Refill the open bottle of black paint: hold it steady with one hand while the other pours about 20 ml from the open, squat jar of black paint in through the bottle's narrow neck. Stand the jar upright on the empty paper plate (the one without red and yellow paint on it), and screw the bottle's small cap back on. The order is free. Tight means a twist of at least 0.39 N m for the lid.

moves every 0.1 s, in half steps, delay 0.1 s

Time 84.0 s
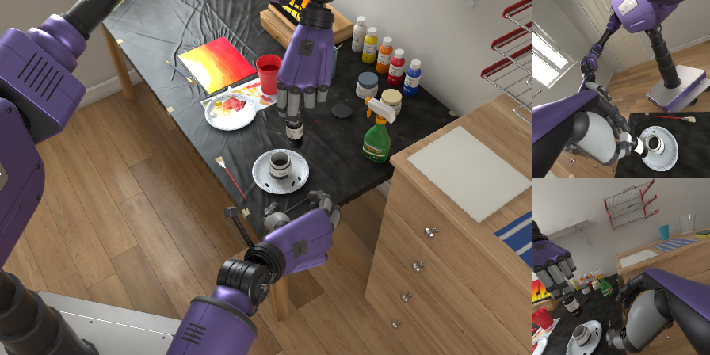C553 R504784438490558581599497514073t526532718i541632719m511631720r483570615l463568604e412745270 L508771512499600499530501595018t524441717i542396720m511398718r482424598l461427589e411686579

L523502570501462499500
L525500568503464497500
L523500567503464497500
L523500567503464497500
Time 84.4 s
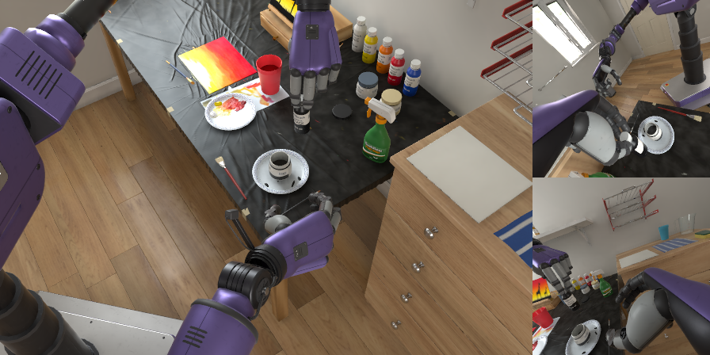C553 R504783437490558581599497515073t526532718i541632719m511631720r483570615l463568604e412744269 L514772527499600499502501600018t526441717i542395720m511399718r482424598l461427589e404690585

L523502567501464499500
L525500568501464499500
L524498565503464497500
L524500565503462497500t504477493m500505498
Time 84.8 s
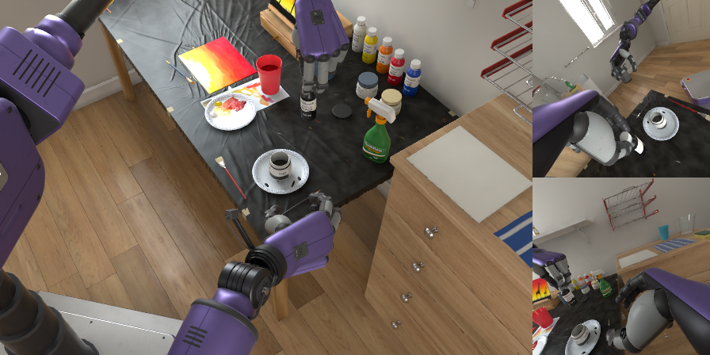C553 R504784437490558581599497515073t526532718i541632719m511631720r483570615l463568604e412744269 L520773541498600499474501596018t526441717i542395720m511399718r482424598l461427589e398694589

L523500567503462497500
L525500568503464497500
L523502567503466497500
L522506565503466497500
